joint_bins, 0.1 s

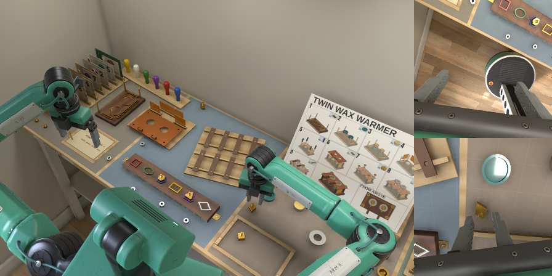R joints 85 36 -84 106 -93 94 -111, 553 -131 59, 0 0 -100, 0 -100 0, 30. L joints 133 74 -96 116 -62 115 -132, 404 397 314, 0 0 -100, 0 -100 0, 110. Torso joints 550. Base. Camera -198 -264 1166, 63 26 -73, 37 -93 -1

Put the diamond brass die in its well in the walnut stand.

126 127 127 128 126 126 128 70 128 128 128 128 128 128 128 255 128 128 128 128
